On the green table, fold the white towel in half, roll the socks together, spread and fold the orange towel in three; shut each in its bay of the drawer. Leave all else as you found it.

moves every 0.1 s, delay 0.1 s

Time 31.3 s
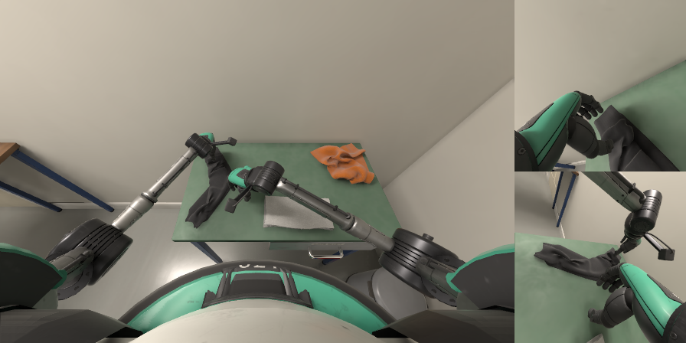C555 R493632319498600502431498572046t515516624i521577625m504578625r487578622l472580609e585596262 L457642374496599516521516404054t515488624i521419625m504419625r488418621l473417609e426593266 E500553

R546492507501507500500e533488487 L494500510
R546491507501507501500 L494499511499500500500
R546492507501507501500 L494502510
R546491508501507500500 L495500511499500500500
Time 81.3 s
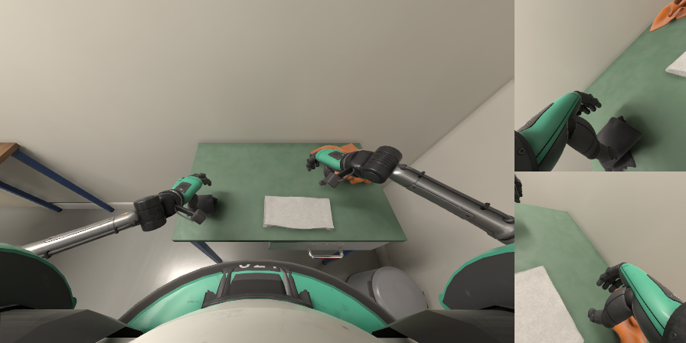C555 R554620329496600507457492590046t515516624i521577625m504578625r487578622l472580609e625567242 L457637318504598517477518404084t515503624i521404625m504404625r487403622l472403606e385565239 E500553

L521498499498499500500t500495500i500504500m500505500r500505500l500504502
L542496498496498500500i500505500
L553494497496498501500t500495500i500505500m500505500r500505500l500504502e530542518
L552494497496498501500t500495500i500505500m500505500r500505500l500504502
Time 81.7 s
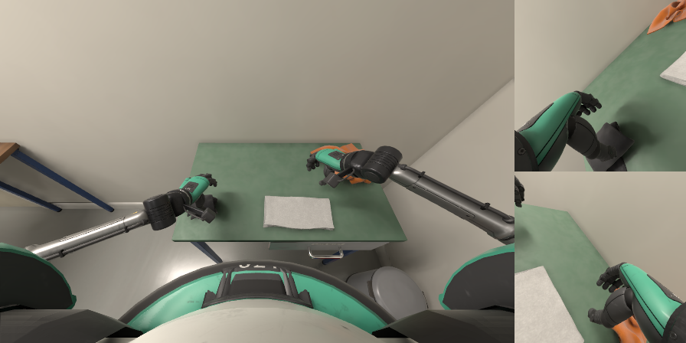C555 R555620329496600507457492590046t515516624i521577625m504578625r487578622l472580609e625567242 L466637317504599515479515404077t515499624i521407625m504407625r487407622l472406607e389572241 E500553

L552494497496498501500t500497500i500501500m500501500
L552494496495498501500t500492500i500504500m500502500
L552494497495499501500t500499500i500501500
L551495497495499501500t500494500i500504500m500503500e547525522
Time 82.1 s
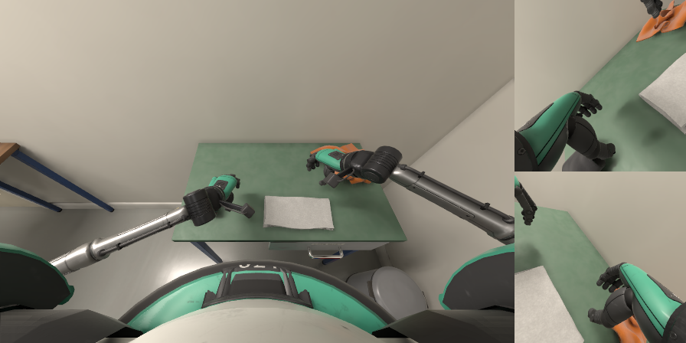C555 R554620329496600507457492590046t515516625i521577625m504578625r487578622l472580609e625567242 L487635316502600509481509402068t515494624i521411625m504410625r488411622l472410609e405588249 E500553

L551495497496498501500t500502500i500501500m500502500e549520521
L549497497496498501500m500501500e549516518
L542505498i500499500e541512512
L532514498498499500500t500501500e530508506
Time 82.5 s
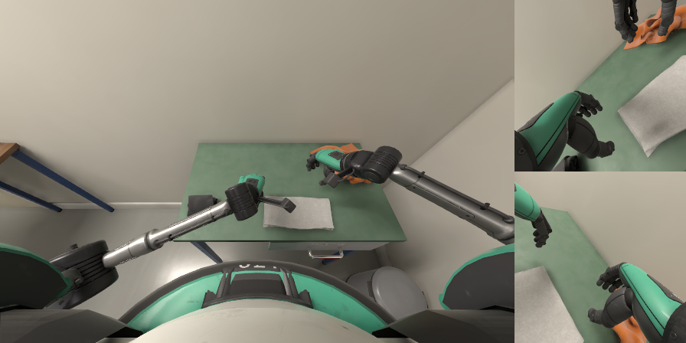C555 R554620329496600507457492590046t515516624i521577625m504578625r487578622l472580609e625567242 L508633314500600502483502401064t515493624i521413625m504413625r488412622l472410609e425597257 E500553

L522523499
L517529500
L514534500
L513532500
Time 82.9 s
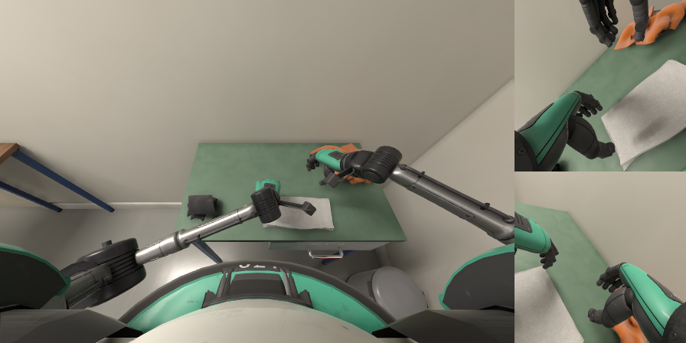C555 R554620329496600507457492590046t515516624i521577625m504578625r487578622l472580609e625567242 L519642314500600500484500401066t515494624i521413625m504413625r488412622l472410609e435600258 E500553

L508520500
hold
hold
L499500500
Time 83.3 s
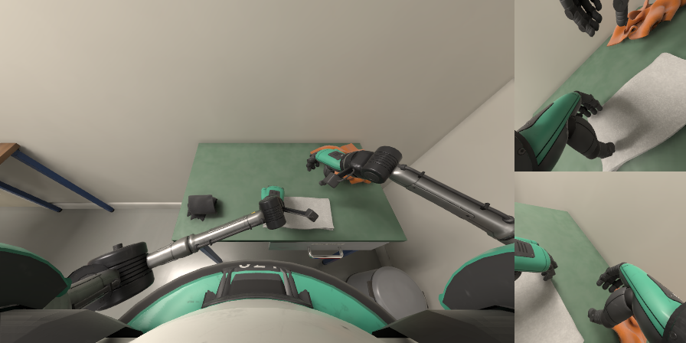C555 R554620329496600507457492590046t515516625i521577625m504578625r487578622l472580609e625567242 L522651314500600500484500401066t515494624i521413625m504413625r488412622l472410609e439601257 E500553

hold
L500502500
L500504500
L500505500
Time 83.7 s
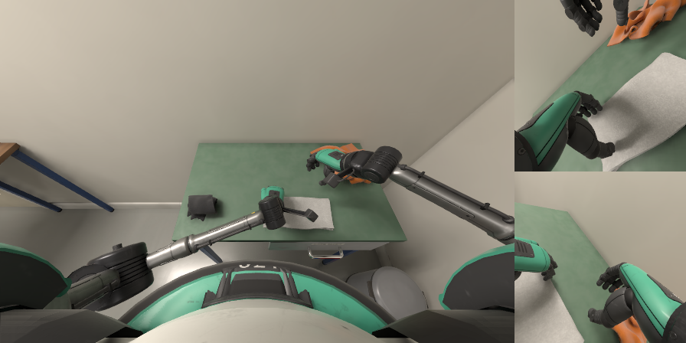C555 R554620329496600507457492590046t515516624i521577625m504578625r487578622l472580609e625567242 L522651314500600500484500401066t515494624i521413625m504413625r488412622l472410609e439601257 E500553

L498505500
L490504500
L480503499
L474502499
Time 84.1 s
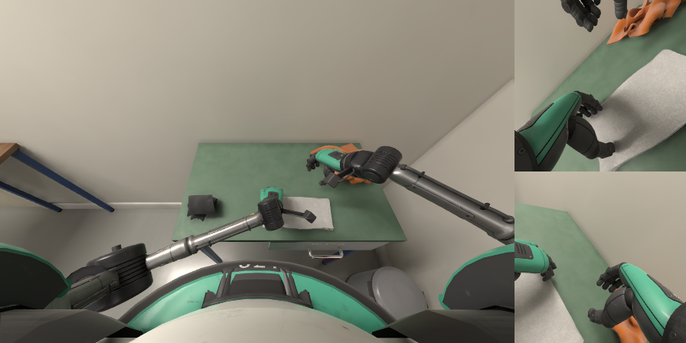C555 R554620329496600507457492590046t515516624i521577625m504578625r487578622l472580609e625567242 L521653314500600500484500401066t515494624i521413625m504413625r488412622l472410609e437601256 E500553

L474502500
L474501501t499500500
L474501500
L474502499
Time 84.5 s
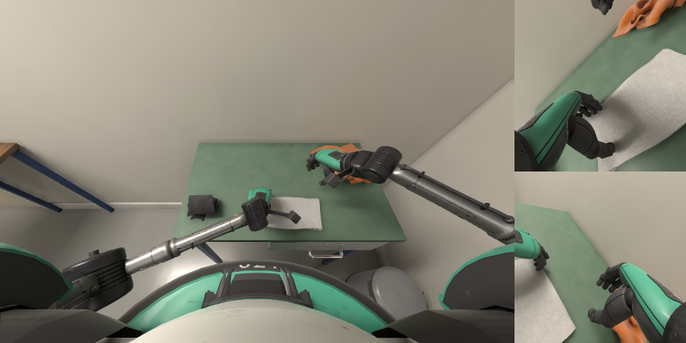C555 R554620329496600507457492590046t515516625i521577625m504578625r487578622l472580609e625567242 L511653314501600500484500401066t516494624i521413625m504413625r488412622l472410609e428600254 E500553

L474502500
L473502500
L475502500t499503500i500497500m500497500r500498500l500498499
L483501500t499510500i500491500m500490500r500492500l500493497
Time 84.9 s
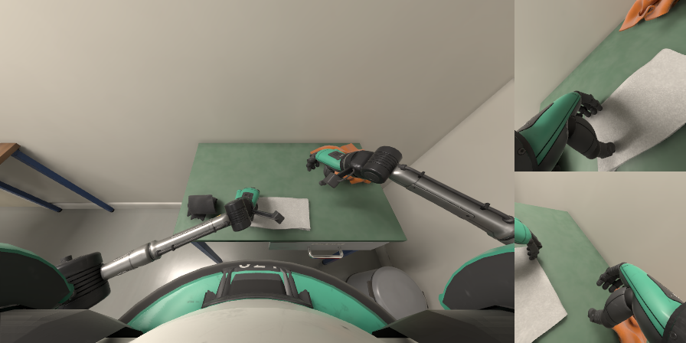C555 R554620329496600507457492590046t515516625i521577625m504578625r487578622l472580609e625567242 L500653314501600500484500401066t515494624i521413625m504413625r488412622l472410609e419597251 E500553

L493502500t499516499i500484499m500483500r500489500l500490496
Lt499517498i500485498m500483499r500490500
Lt499512498i500495500m500494500
Lt500507498i500502501m500502500
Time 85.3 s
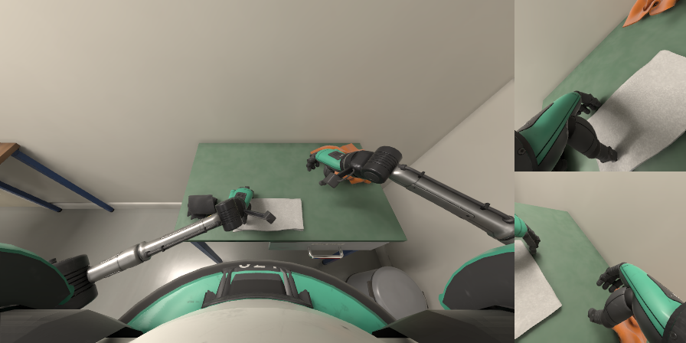C555 R554620329496600507457492590046t515516624i521577625m504578625r487578622l472580609e625567242 L496654314501600500484500401095t514507624i521398625m504397625r487401622l472401605e416596250 E500553

Lt500503499
Lt501499500m500503500
Lt501497501
Lt501496502
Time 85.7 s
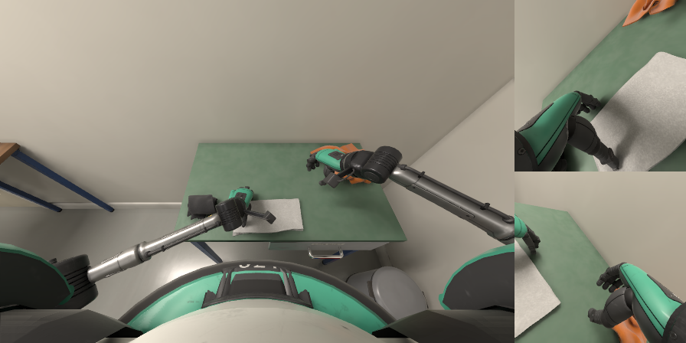C555 R554620329496600507457492590046t515516624i521577625m504578625r487578622l472580609e625567242 L496654313500600500484500401096t514514622i521399626m504399625r487399622l472400605e416596250 E500553

Lt501495502
Lt501494502
Lt501494501
L500491501t501498500i500496499m500496500r500496500l500497498
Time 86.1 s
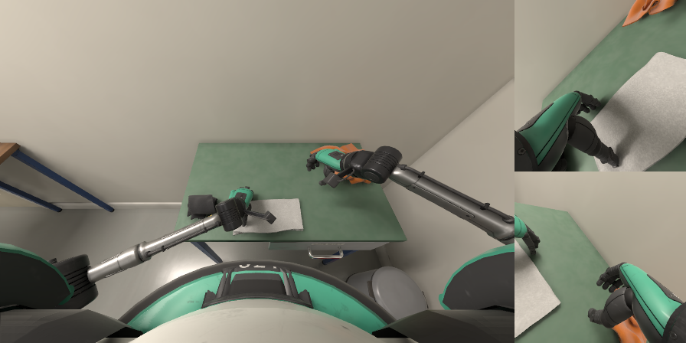C555 R554620329496600507457492590046t515516625i521577625m504578625r487578622l472580609e625567242 L496654313500600500484500401096t515511623i521399626m504399625r487399622l472400605e416596250 E500553

L499473504t501499500
L497462512t500494501i500506500m500506500r500506500l500504502
L494463523502498500500t500488501i500514501m500512500r500511500l500508504
L492470533502496500500t499486500i500513500m500512500r500511500l500511504
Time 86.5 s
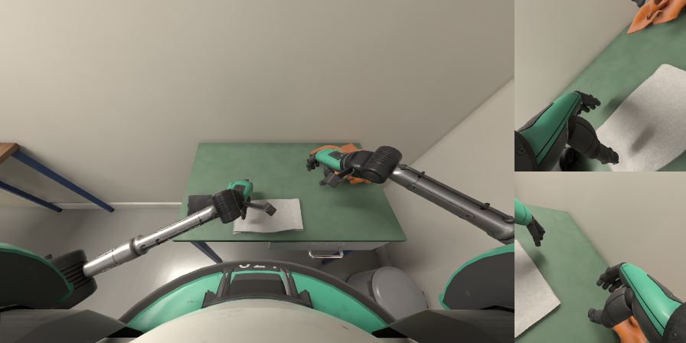C555 R554620329496600507457492590046t515516624i521577625m504578625r487578622l472580609e625567242 L495643317501600500485501401090t515506624i521401626m504401625r487400622l473402606e415595252 E500553

L490475540503494500500t500489500i500510500m500512500r500511500l500509503
L488478543503494500500t500498500i500501500m500502500l500504501e505493522
L488479544503494500500t500492500i500505500m500505500r500506500l500502500e505492522
L488479544504494500500t500497500i500503500m500503500r500502500e507492521
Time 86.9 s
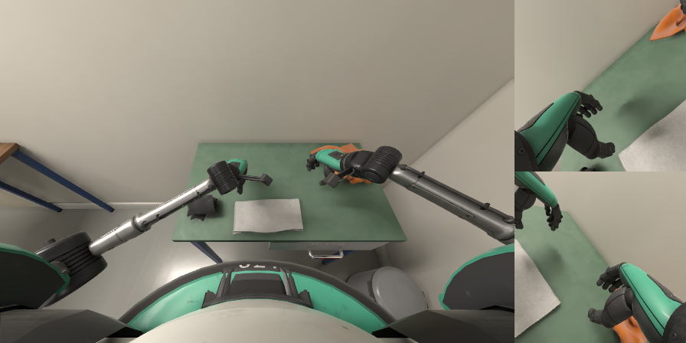C555 R554620329496600507457492590046t515516624i521577625m504578625r487578622l472580609e625567242 L491633333500600504492504400067t515494625i521412626m504412625r487413622l472412609e417592259 E500553

L488479544504494500500t500495500i500501500m500502500r500501500e509493520
L491483536503495500500t500501500i500501500m500501500e507494517
L495491519m500501500
L498497505
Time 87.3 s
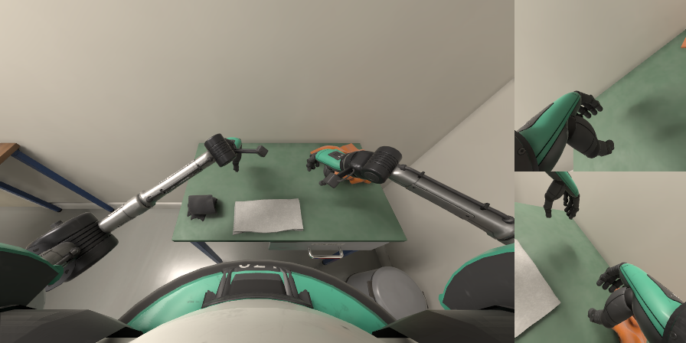C555 R554620329496600507457492590046t515516624i521577625m504578625r487578622l472580609e625567242 L487626350500600508500508400060t515490625i521415626m504414625r488415622l473413609e420589267 E500553

hold
hold
hold
hold
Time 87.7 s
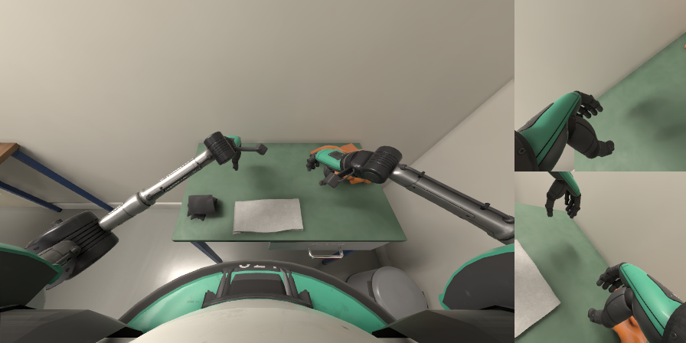C555 R554620329496600507457492590046t515516624i521577625m504578625r487578622l472580609e625567242 L486625350500600509500509400060t515491624i521416626m504415625r488415622l473413609e420589268 E500553

B502494497
B505482493
B508467487
B511455482
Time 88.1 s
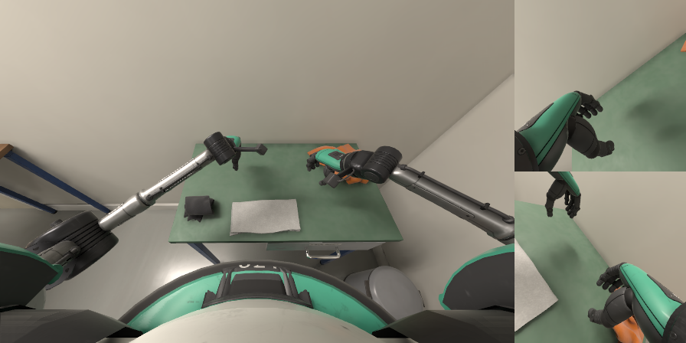C555 R555620329497600508457492590046t515516624i521577625m504578625r487578622l472580609e626567243 L487625350501600509500509400060t515491624i521416626m504415625r488415622l473413609e421589268 E500553

B513446479
B514441477
B514440476
B514444477
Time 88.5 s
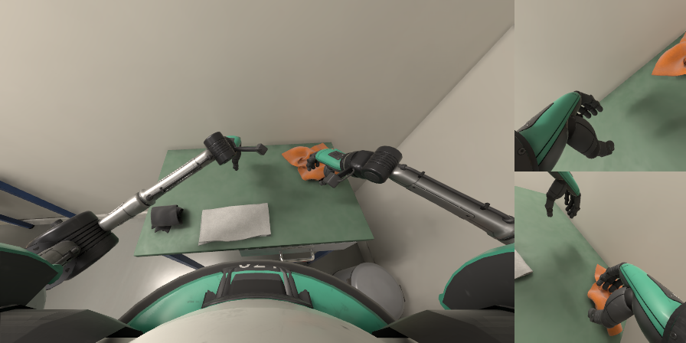C555 R554621329496600507457492590046t515516624i521577625m504578625r487578622l472580609e621567242 L486625350500600509500509400060t515491624i521416626m504415625r488415622l473413609e416589266 E500553

B512451480
B510461484
B507474490
B503488495
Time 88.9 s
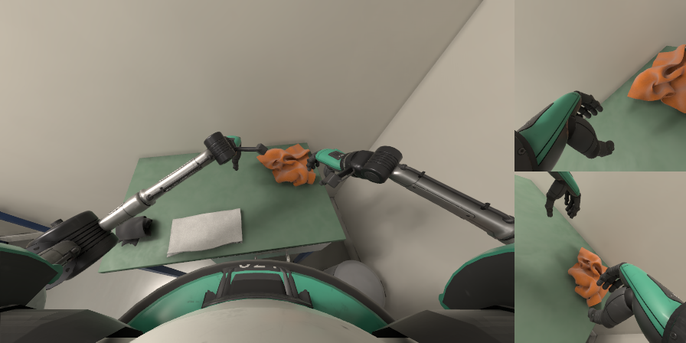C555 R554621329495600507457491590046t515516624i521577625m504578625r487578622l472580609e622567242 L486625350499600509500509400060t515491624i521416626m504415625r488415622l473413609e417589267 E500553

hold
hold
hold
hold
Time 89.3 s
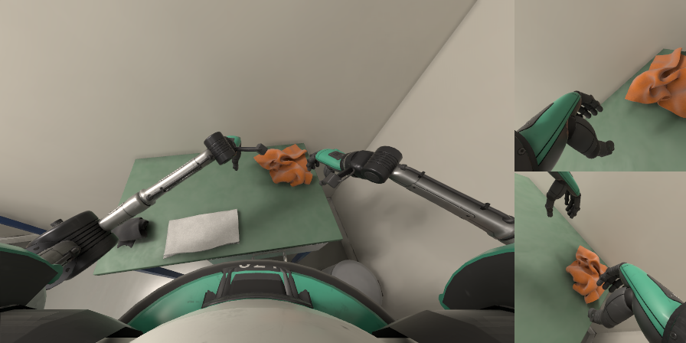C555 R555620329496600508457492590046t515516624i521577625m504578625r487578622l472580609e626567242 L487625350500600509500509400060t515491624i521416626m504415625r488415622l473413609e421589268 E500553

hold
hold
hold
hold
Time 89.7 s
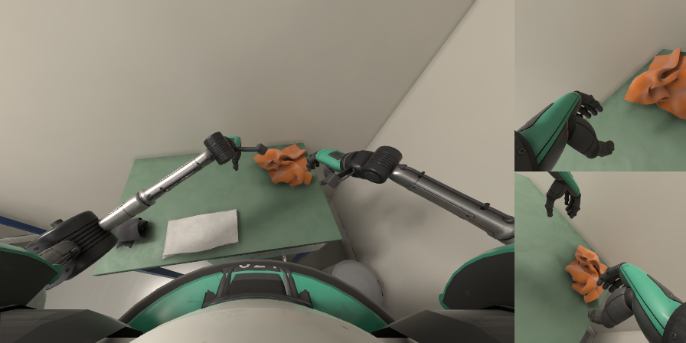C555 R554620329496600507457492590046t515516624i521577625m504578625r487578622l472580609e625567242 L486625350500600509500509400060t515491624i521416626m504415625r488415622l473413609e420589268 E500553

R497503520503501501500t500506500i500495500m500495500r500495500l500495500 L506502506500498500500t500495500i500505500m500506500r500505500l500506500
R497508540506503502500 L514504512500495500500t500489500i500511500m500511500r500511500l500512500
R496511551508504503500i500495500m500495500r500495500l500495500 L518505516499494500500t500488500i500512500m500512500r500512500l500512500
R495511551509504503500t500505500i500495500m500495500r500495500l500495500 L517506517499494500500t500489500i500510500m500507500r500511500l500505500
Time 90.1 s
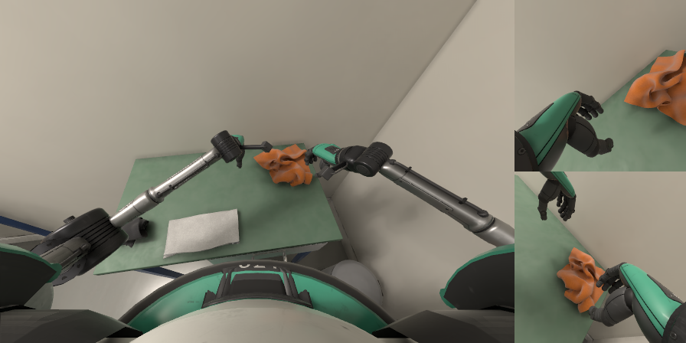C555 R553622340495599513460486591037t515521625i521573625m504573625r487574622l472575609e622573246 L490626353500600508505508400046t515484625i521423626m504423625r488422622l473422609e424590270 E500553

R494509551509504503500t500501500i500499500m500498500r500495500 L516505516500495500500t500497500m500505500r500506500l500504500
R494509550509503503500t500505499i500498500 L516505515500495500500t500497500m500503500
R494509550509503503500t500502500i500498500m500498500 L516505514500494500500i500502500m500501500
R495510550509504503500t500504499m500499500 L517505515500494499500t500493498i500505499m500502499
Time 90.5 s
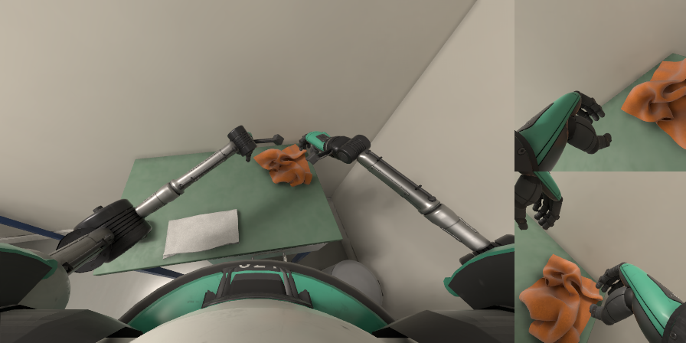C555 R551626361491597524465474590030t515525624i521570625m504571625r487569622l472571609e611582255 L497629360499600507512507401032t515477625i521430626m504430625r488430622l472428609e435590275 E500553

R495511550509504503500t501508498i500496499m500497499 L517505515500494499500t500499500i500500499m500501500
R495512547509504503500t500499500i500500501m500499500 L515505516500495500500i500499500
R496516538507503502500t500497501i500501500 L511507514501496500500
R497521528505502502500 L506508513
